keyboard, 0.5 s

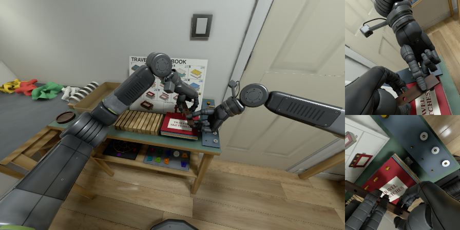R 68 332 326, -98 16 7, 16 99 4, 16, tips 15 32 124, 24 62 125, 7 62 125, -10 41 60, -21 39 55. L 58 328 379, -1 100 1, -99 -1 -16, 20, tips 15 -29 124, 23 -63 125, 6 -63 125, -10 -42 56, -22 -42 51. Base. Head 4 33. Camera 1257, -1 68 73, 100 1 0

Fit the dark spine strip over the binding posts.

R> d44 r5 s5 i6 q8 l4 z2 thumb 0 -2 1 index 0 1 1 ring 0 0 2 little -1 0 3 L> a1 f2 w1 q4 x15
